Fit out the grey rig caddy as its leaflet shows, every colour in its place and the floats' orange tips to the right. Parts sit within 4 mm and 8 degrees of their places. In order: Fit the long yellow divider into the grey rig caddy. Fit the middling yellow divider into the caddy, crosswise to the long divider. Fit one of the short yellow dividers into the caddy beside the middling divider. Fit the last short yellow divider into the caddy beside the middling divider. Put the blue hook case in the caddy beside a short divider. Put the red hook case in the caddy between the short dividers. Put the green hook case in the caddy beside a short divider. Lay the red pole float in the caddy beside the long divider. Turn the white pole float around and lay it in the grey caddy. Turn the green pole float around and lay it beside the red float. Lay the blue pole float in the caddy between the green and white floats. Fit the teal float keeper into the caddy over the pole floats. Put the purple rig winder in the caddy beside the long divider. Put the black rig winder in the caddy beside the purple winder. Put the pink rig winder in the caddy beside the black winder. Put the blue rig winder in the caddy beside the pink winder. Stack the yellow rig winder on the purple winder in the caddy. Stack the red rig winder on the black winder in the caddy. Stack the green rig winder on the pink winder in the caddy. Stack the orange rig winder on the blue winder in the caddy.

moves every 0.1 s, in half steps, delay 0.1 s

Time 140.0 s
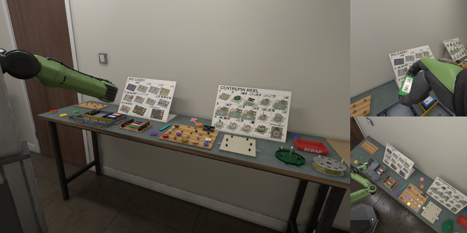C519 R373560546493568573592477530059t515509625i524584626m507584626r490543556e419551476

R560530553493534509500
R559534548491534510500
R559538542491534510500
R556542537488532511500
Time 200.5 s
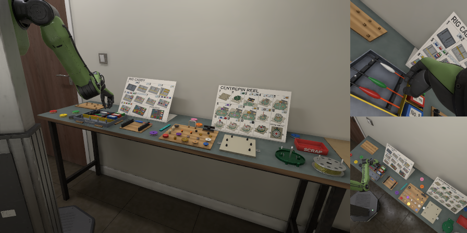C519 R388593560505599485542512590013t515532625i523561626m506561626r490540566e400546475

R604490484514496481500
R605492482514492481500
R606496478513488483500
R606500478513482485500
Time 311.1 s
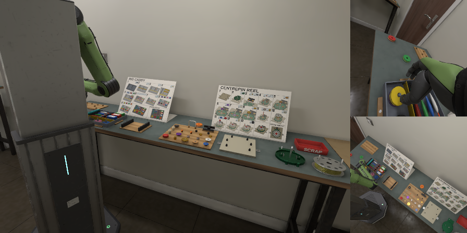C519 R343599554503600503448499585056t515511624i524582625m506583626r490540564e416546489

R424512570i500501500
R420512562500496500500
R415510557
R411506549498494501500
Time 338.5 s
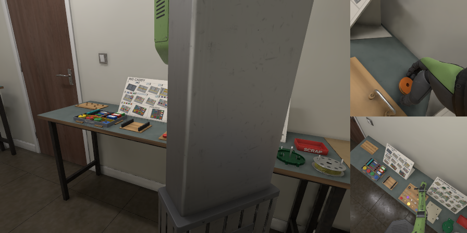C519 R545611539500600500510500599058t515510624i524584626m506583626r490540566e558536447

hold
Rt500505500i500496500m501496500
Ri500495500m500495500
Rt500505500m500495500
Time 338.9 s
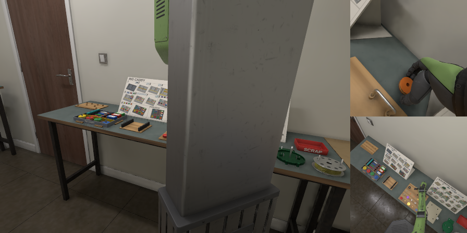C519 R545611538500600500510500599054t515512624i524582626m506582626r490540566e558537447

Rt500504500i500495500m500494500
Rt500504500i500495500m500494500
Rt500504500i500494500m500494500
Rt500499500i500494500m500494500
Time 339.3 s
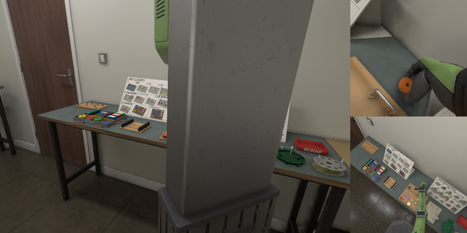C519 R545611538500600500510500599044t515516624i524576626m506575626r490540566e558537447

Rt500503500i500498500m500498499
Rt501511498i499497499m500496498r500500498
Rt501519497i499495499m500495498r500500497
R499498502t501519497i499493499m500493498
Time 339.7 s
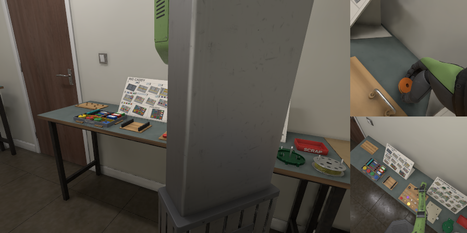C519 R545611538500600500510500599041t515517624i524574626m506574625r490540565e558537447

R499490502t501518497i499490498m500491498r500500497
R498480501r500500497
R496466501
R487454501501498498500r500501497
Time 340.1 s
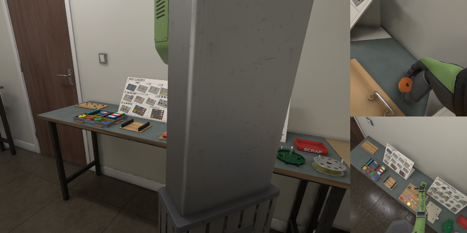C519 R545609539500600500510500599040t515518624i524574625m506573625r490540561e558537446

R467444499501494498500
R445442495501488498500
R429444492500484500500r500501498
R428448490500484500500
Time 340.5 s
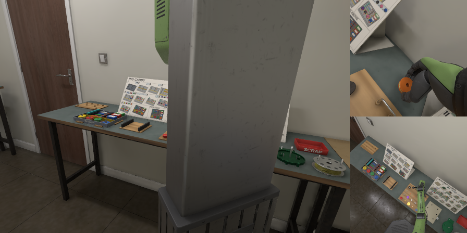C519 R538598538501600500505500600040t515518624i524574625m506573625r490541558e558539444

R434456489499486502500
R448468491499488502500r500501498
R470482496
R488494499
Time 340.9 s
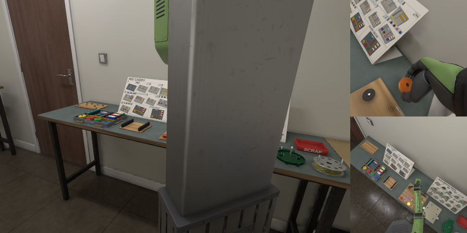C519 R526590536500600500495500600040t515518624i524574625m506573625r490542556e553540442

hold
hold
B500500501
B502500508
B507500523
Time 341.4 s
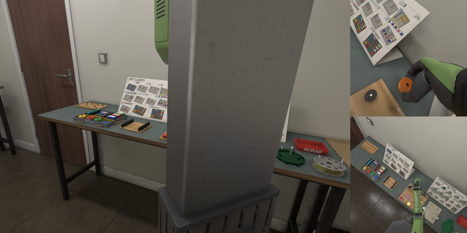C519 R525589536500600500495500600040t515518624i524574625m506573625r490543555e553540443

R498500499 B512500541
R495502503 B516501556
B518501566
R496500501 B520501572
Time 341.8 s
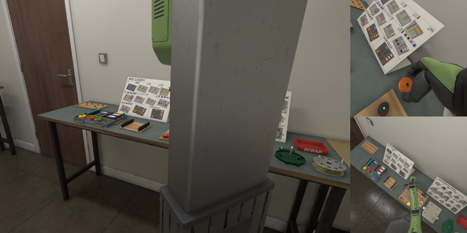C519 R506589539500600500485500599040t515518624i524574625m506573625r490543555e543540449

B521501573
B520501571
B518501564
B514501552
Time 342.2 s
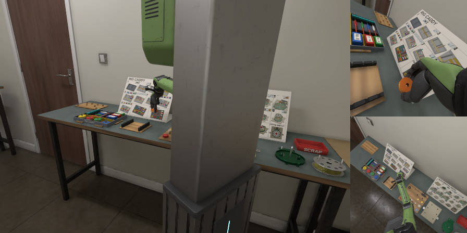C519 R466589540500600500465500594040t515518624i524574625m506573625r490543555e520540459

B511501537
R504498499 B506500519
B505500511
R504500499 B511500519
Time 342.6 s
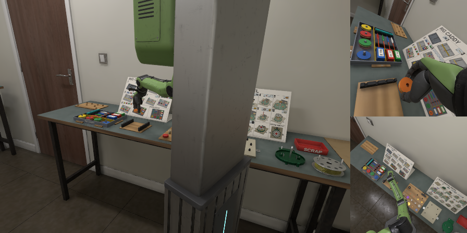C519 R443589536500600500455500589040t515518624i524574625m506573625r490543555e507540462

B521501539
B530502556
R487506502 B534502562
B533502557
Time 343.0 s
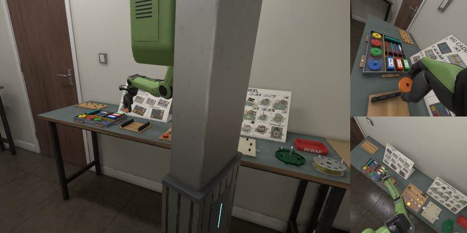C519 R424589533500600500447499585040t515518624i524574625m506573625r490543555e494540466

B526501546
B516501529
R509494498
R508496500
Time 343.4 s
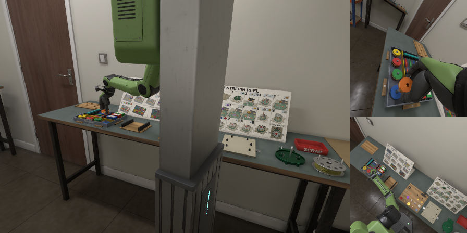C519 R393590527500600500436500576040t515518624i524574625m506573625r490543555e473540469

hold
hold
hold
hold
